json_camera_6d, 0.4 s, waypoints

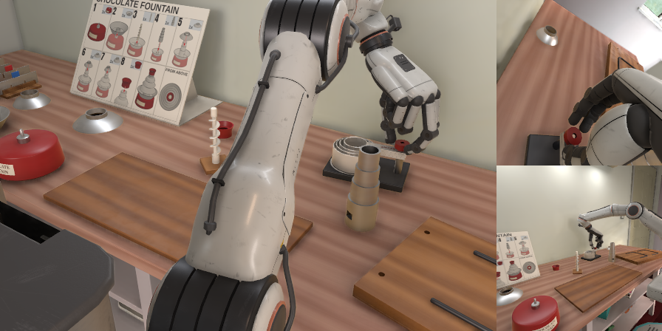R 323 -54 1006, 0 87 49, 64 38 -67, 32, tips 21 39 177, 33 92 178, 9 92 178, -14 60 81, -31 58 73. Base. Camera 553, 0 -87 -50
{"arm": {"position": [0.323, -0.054, 1.006], "rotation": [0.769, -0.320, 0.554, 0.639, 0.378, -0.669], "gripper": 0.032, "thumb": [0.021, 0.039, 0.177], "index": [0.033, 0.092, 0.178], "middle": [0.009, 0.092, 0.178], "ring": [-0.014, 0.060, 0.081], "little": [-0.031, 0.058, 0.073]}, "base": [0.000, 0.000, 0.000]}

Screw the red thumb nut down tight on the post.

{"arm": {"position": [0.323, -0.054, 1.006], "rotation": [0.472, -0.440, 0.764, 0.881, 0.233, -0.411], "gripper": 0.032, "thumb": [0.021, 0.040, 0.177], "index": [0.033, 0.093, 0.178], "middle": [0.009, 0.093, 0.178], "ring": [-0.014, 0.055, 0.091], "little": [-0.031, 0.056, 0.082]}, "base": [0.000, 0.000, 0.000]}
